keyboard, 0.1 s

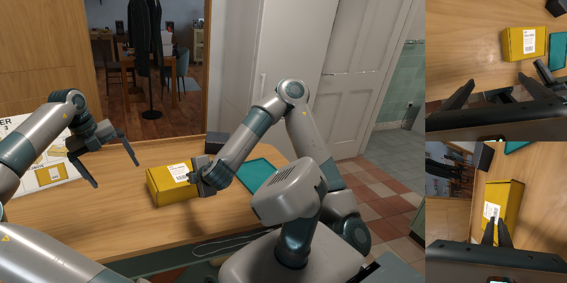R -53 608 812, -34 59 73, 26 80 -54, 10. L -281 521 706, 31 94 14, 85 -34 41, 128. Base. Camera 1631, 2 49 87, 100 -5 0

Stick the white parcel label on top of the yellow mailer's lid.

R> w1 z3
